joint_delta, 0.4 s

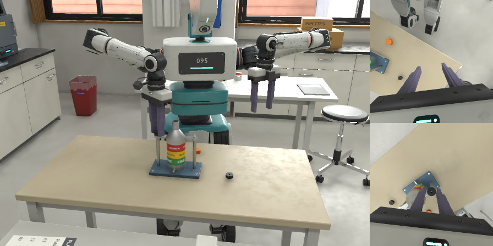R joints 122 40 -118 101 -67 81 109, 459 -202 161, 0 0 -100, -83 -56 0, 35. L joints 125 55 -104 124 114 -92 91, 349 220 203, 0 0 -100, -42 91 0, 69. Torso joints 314. Base. Camera 1684 -201 693, -92 8 -38, 8 100 0

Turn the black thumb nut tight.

R462513551501472530019500
